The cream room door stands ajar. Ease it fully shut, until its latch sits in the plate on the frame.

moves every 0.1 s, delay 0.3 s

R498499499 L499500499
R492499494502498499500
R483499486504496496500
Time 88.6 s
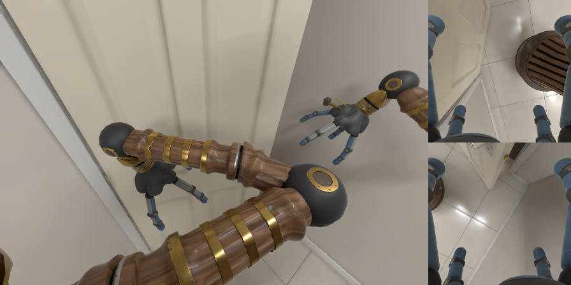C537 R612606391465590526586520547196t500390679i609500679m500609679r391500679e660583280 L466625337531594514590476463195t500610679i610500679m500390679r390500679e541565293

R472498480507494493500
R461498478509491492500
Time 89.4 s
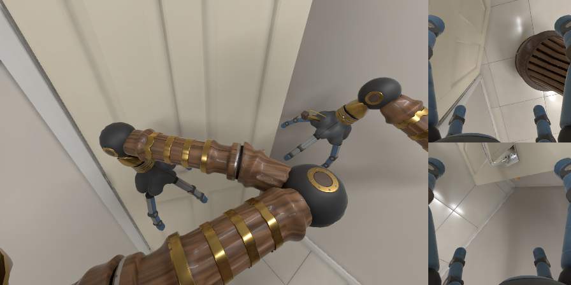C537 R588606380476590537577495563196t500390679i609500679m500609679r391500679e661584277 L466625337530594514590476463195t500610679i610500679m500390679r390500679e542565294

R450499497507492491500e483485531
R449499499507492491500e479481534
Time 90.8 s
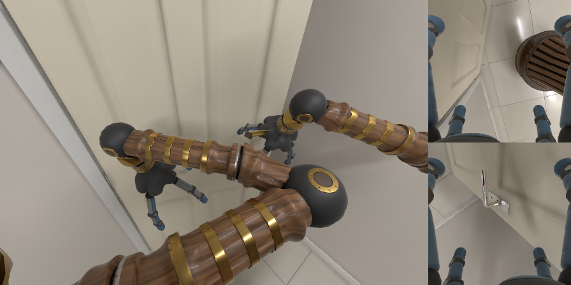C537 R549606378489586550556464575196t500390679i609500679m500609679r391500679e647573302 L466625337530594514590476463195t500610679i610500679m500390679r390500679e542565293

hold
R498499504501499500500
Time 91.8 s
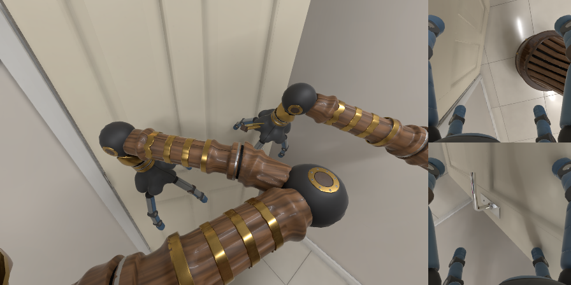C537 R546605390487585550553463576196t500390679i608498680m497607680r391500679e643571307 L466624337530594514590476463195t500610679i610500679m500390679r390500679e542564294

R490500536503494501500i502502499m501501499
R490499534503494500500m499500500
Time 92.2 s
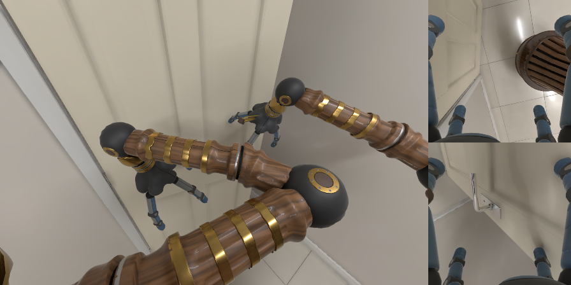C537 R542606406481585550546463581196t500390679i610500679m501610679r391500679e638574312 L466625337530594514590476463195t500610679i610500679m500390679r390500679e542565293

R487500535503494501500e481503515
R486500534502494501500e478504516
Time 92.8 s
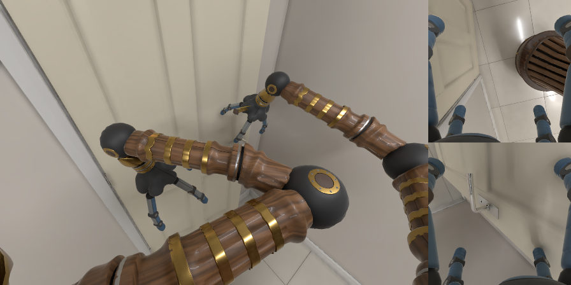C537 R534607430472583549533461586196t500390679i609500679m499609679r391500679e625576322 L466625337530594514590476463195t500610679i610500679m500390679r390500679e542565293

R489499518501497500500
R490499515502497501500
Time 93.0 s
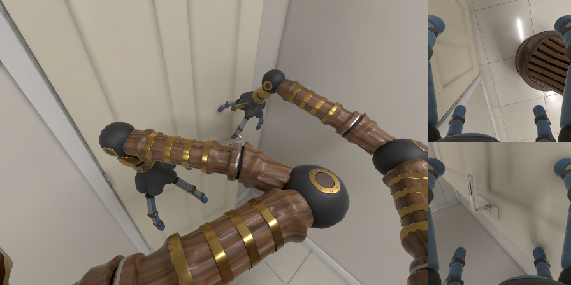C537 R532606437469582549530460586196t500390679i609500679m500609679r391500679e620574326 L466624337530594514590476463195t500610679i610500679m500390679r390500679e542564292

R491499513502497501500
R493499510501498500500
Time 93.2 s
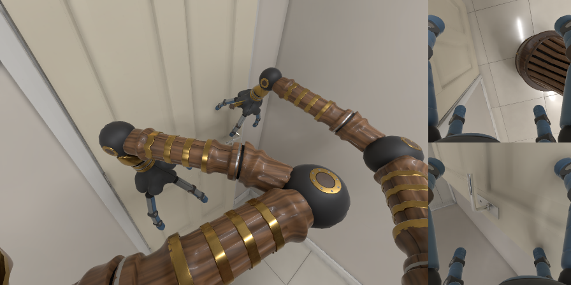C537 R529606442468582548527459587196t500390679i609500679m500609679r391500679e616574328 L466624337530594514590476463195t500610679i610500679m500390679r390500679e542564292

R493499508501499500500
R494499507501499500500
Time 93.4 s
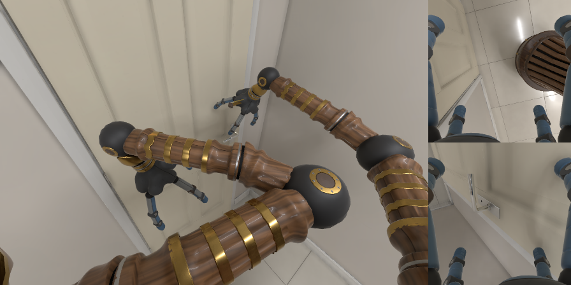C537 R527606445466581548526459588196t500390679i609500679m500609679r391500679e612575330 L466624337530594514590476463195t500610679i610500679m500390679r390500679e542564292

R494500507501498500500e489499505
R493501508e488498505
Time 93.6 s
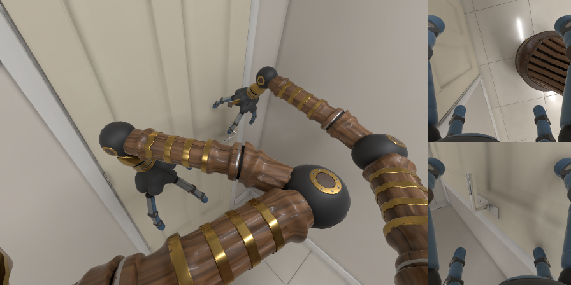C537 R526606448465581548524459588196t500390679i609500679m500609679r391500679e610575332 L466624337530594514590476463195t500610679i610500679m500390679r390500679e542564292

R491502510500498500500i502504500m504504499e485498507
R490503511i504506500m505507498
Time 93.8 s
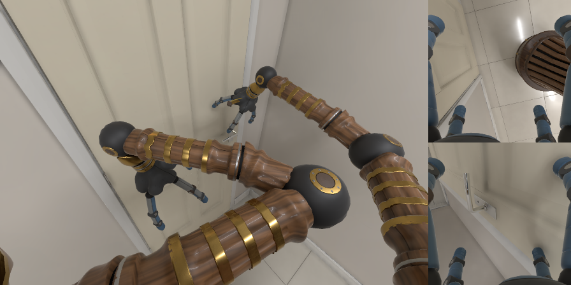C537 R525606450464580548523458588196t500390679i608498679m498607680r391500679e608575333 L466624337530594514590476463195t500610679i610500679m500390679r390500679e542564292

R488504514498497500500m506509497
R486503515i506507498m507511496
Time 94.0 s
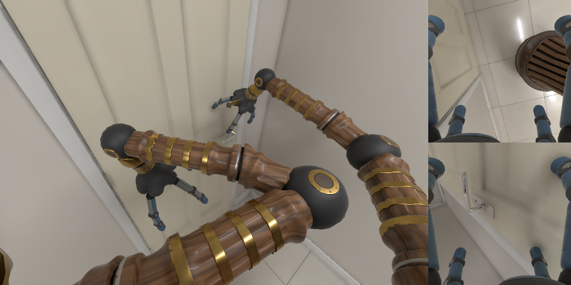C537 R524607451464579549522456587194t500390679i607495679m495604681r391500679e607576334 L466625337530594514590477463195t500610679i610500679m500390679r390500679e542565294

R486505514496498499500i508508497m508514495
R487505512496498498500i510513497m513517495
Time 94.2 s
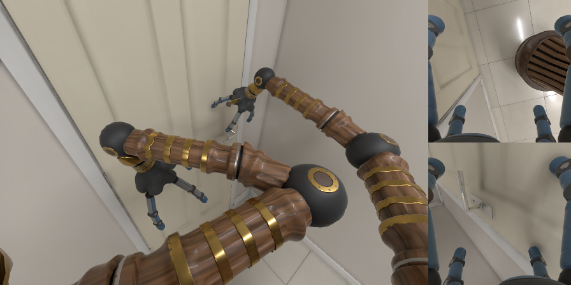C537 R523605453463578550522455587192t500390679i606494680m493602681r391500679e606575335 L466624338530594514590477463195t500610679i610500679m500390679r390500679e541565295

Ri509510497m510516495
Ri511512496m515519494
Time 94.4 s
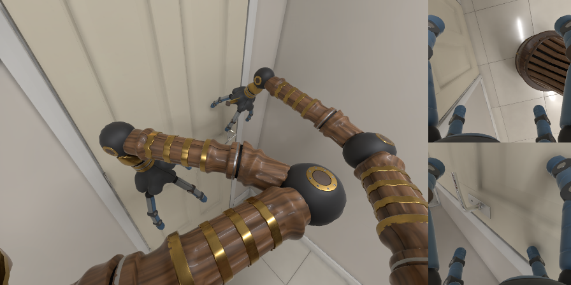C537 R522606455462578550521455587191t500390679i605493681m493601681r391500679e604575336 L465624338530594514590477464195t500610679i610500679m500390679r390500679e541565295

Ri511512496m516520493
R492502504i512513495m517521492
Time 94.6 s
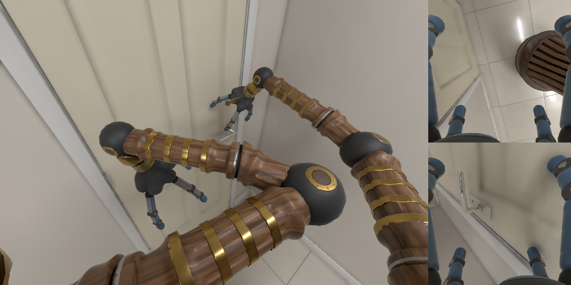C537 R522606456461578549520455587192t500390679i605492681m491601681r391500679e602575336 L465624338530594514590476464195t500610679i610500679m500390679r390500679e541565295

R497502496496499498500i513514495m518523491
R505501487496499497500i513515494m515523490
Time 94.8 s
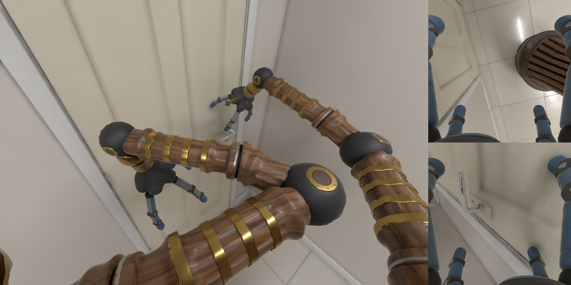C537 R522606456461578549520455587192t500390679i606493680m492602681r391500679e602575336 L465624338530594514590477464195t500610679i610500679m500390679r390500679e541565295

R512497476496499497500i510513495m515520490
R518496464496499497500i504506497m510513492e527497487
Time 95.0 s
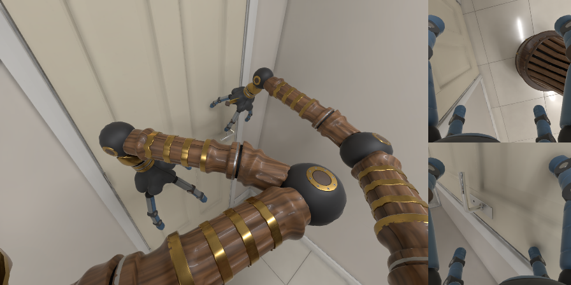C537 R522607455462578549521456587195t500390679i607495680m494605681r391500679e602575336 L466624338530594514590476463195t500610679i610500679m500390679r390500679e541565295

R524497458496500497500i495495502m497494502e532498483
R526497456496500497500i492491504m491486507e531499482
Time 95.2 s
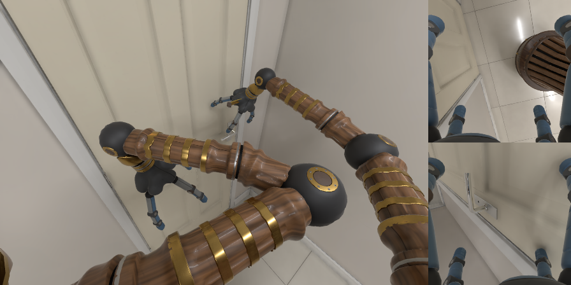C537 R525607450463580547520457588196t500390679i616506676m505619676r391500679e606576333 L466625337530594514590476463195t500610679i610500679m500390679r390500679e542564293

R524498457496500497500m491486507e528501482
R519499461496500498500i496496502m495492504e525499483
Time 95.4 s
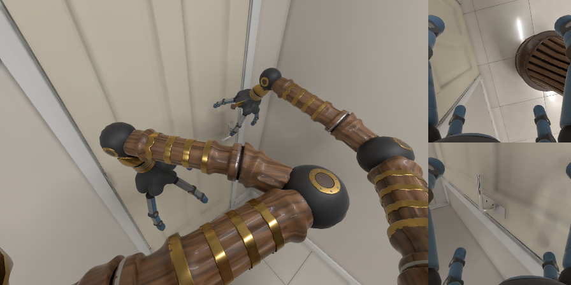C538 R530607442465582546520459589196t500390679i618509675m511626671r391500679e613576329 L467625336531594514590476463195t500610679i610500679m500390679r390500679e543565292

R512500470496500498500e517499488
R506499480m499498500 L496500500
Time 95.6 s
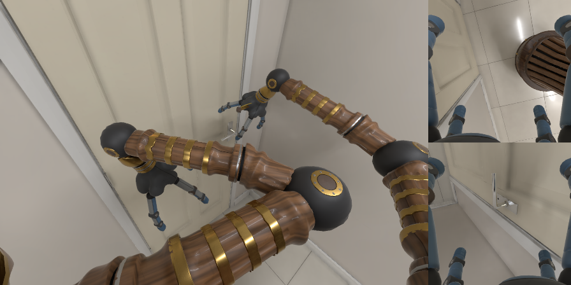C537 R535607433466583544519460590196t500390679i613502678m504616676r391500679e620576326 L467624337531594514590476463195t500610679i610500679m500390679r390500679e542565292

R502498488498499499500 L497499500
hold
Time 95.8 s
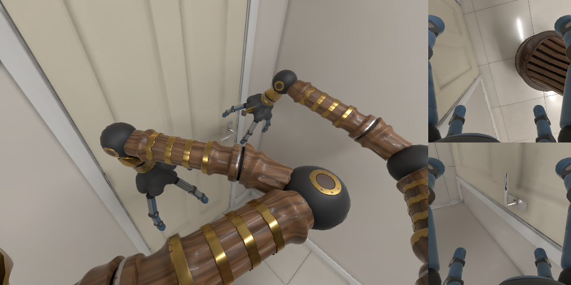C537 R539607426468584543519462590196t500390679i610500679m501611679r391500679e627575321 L466624337530594514590476463195t500610679i610500679m500390679r390500679e542564292

hold
hold
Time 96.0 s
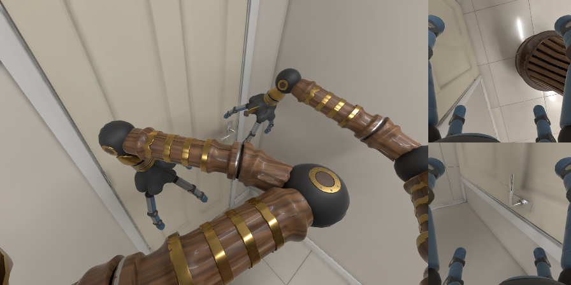C537 R540606422468585542519463591196t500390679i610500679m500610679r391500679e630574319 L466623337530594514590476463195t500610679i610500679m500390679r390500679e542564293

hold
R499499499
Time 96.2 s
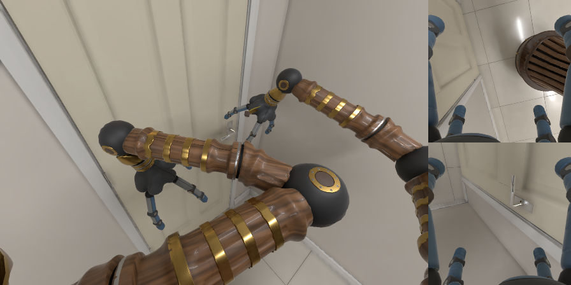C537 R541606421468585541518463591196t500390679i610500679m500609679r391500679e630575318 L466623337531594514590476463195t500610679i610500679m500390679r390500679e542564293

R500499499
R500499498
hold
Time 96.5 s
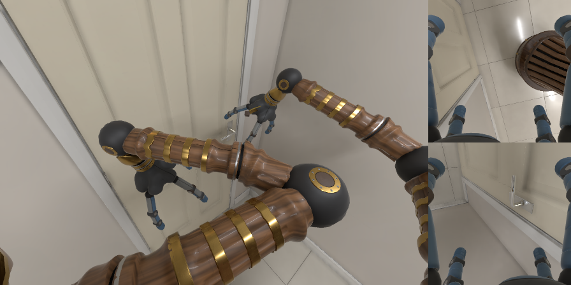C537 R541606421468586541518463591196t500390679i610500679m500609679r391500679e630574319 L466623337530594514590476463195t500610679i610500679m500390679r390500679e542564293

hold
R499499499
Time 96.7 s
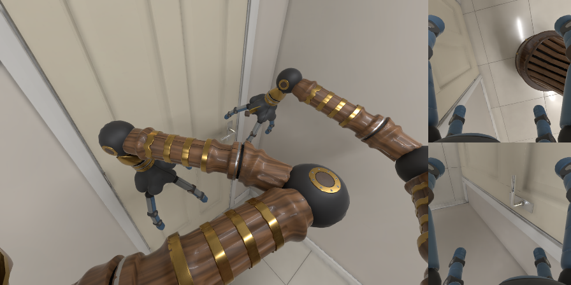C537 R541606421468586541518464591196t500390679i610500679m500609679r391500679e630574319 L466624337530594514590476463195t500610679i610500679m500390679r390500679e542564293

hold
hold
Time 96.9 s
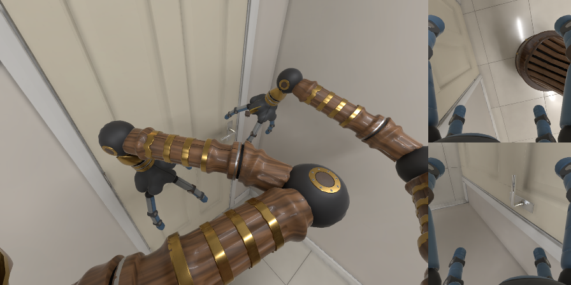C537 R541606421468586541518464591196t500390679i610500679m500609679r391500679e630575318 L466623337530594514590476463195t500610679i610500679m500390679r390500679e542564293

hold
hold
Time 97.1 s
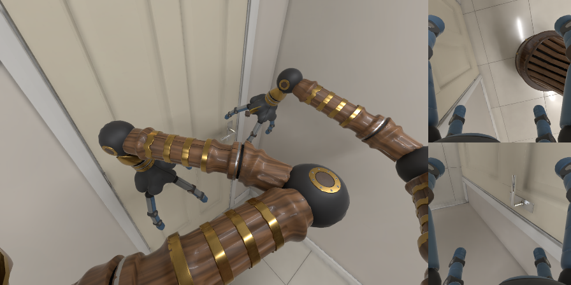C537 R541606421468586541518464591196t500390679i610500679m500609679r391500679e630575318 L466623337530594514590476463195t500610679i610500679m500390679r390500679e542564293

hold
hold
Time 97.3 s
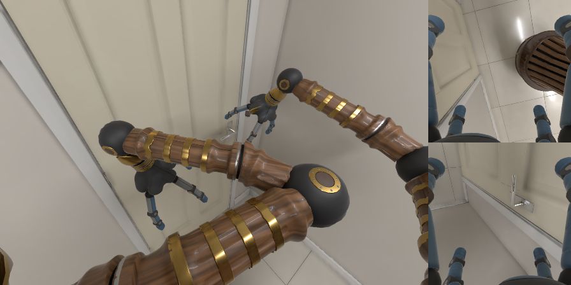C537 R541606421468586541518464591196t500390679i610500679m500609679r391500679e630575318 L466624337530594514590476463195t500610679i610500679m500390679r390500679e542564293

hold
hold
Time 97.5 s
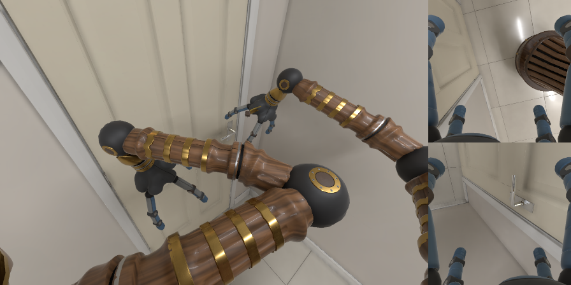C537 R541606421468586541518464591196t500390679i610500679m500609679r391500679e630575318 L466623337530594514590476463195t500610679i610500679m500390679r390500679e542564293

done
